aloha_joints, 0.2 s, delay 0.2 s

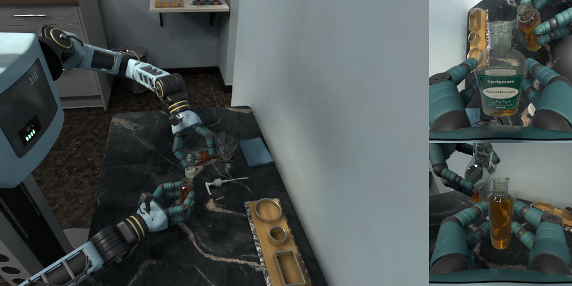R joints -4 41 -39 116 53 3 65, 454 -39 103, 71 71 -4, 71 -71 1, 30, tips 19 -23 131, 19 24 131, -19 24 131, -19 -23 131. L joints 38 50 -48 120 -117 53 -133, 492 61 150, 42 -64 -65, -87 -7 -49, 66, tips 19 41 131, 19 -41 131, -19 -40 131, -19 41 131. Torso joints 612. Base. Camera 520 -533 717, 1 76 -65, 100 1 3
[0.662, 0.870, -0.842, 2.092, -2.036, 0.924, -2.313, 0.59, 0.019, 0.041, 0.131, 0.019, -0.041, 0.131, -0.019, -0.040, 0.131, -0.019, 0.041, 0.131, -0.065, 0.718, -0.682, 2.033, 0.922, 0.045, 1.130, 0.27, 0.019, -0.023, 0.131, 0.019, 0.024, 0.131, -0.019, 0.024, 0.131, -0.019, -0.023, 0.131, 0.612, 0.000, 0.000, 0.000]

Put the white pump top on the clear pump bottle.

[0.310, 1.006, -0.721, 2.197, -1.958, 0.461, -2.165, 0.45, 0.019, 0.022, 0.129, 0.019, -0.013, 0.126, -0.019, -0.012, 0.126, -0.019, 0.013, 0.126, -0.063, 0.731, -0.686, 2.034, 0.925, 0.056, 1.136, 0.14, 0.019, -0.006, 0.125, 0.019, -0.001, 0.121, -0.019, 0.000, 0.121, -0.019, 0.000, 0.122, 0.612, 0.000, 0.000, 0.000]
